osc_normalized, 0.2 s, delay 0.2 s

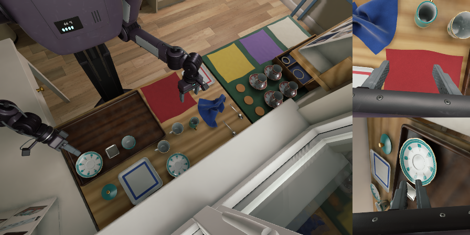R 334 -272 97, 63 29 -72, -65 -31 -69, 14. L 366 305 139, 21 0 -98, 1 -100 0, 77. Base. Camera 621 -41 886, -24 28 -93, 54 83 12

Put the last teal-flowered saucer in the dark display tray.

[0.206, 0.207, 0.000, -0.011, 0.017, 0.144, 0.74, -0.002, 0.002, 0.000, 0.000, 0.000, 0.000, -0.41, 0.000, 0.000, 0.000]
